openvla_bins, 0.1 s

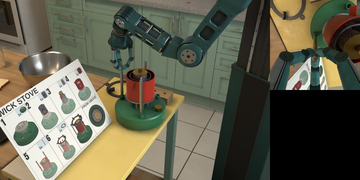R -57 -99 1275, 0 85 53, 33 50 -80, 5, tips 0 -11 152, 9 5 152, -9 5 152. Base. Camera 817, -1 -85 -53

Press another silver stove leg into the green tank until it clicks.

128 128 128 128 128 128 0 128 116 135 142 136 140 114 136 140 128 128 128
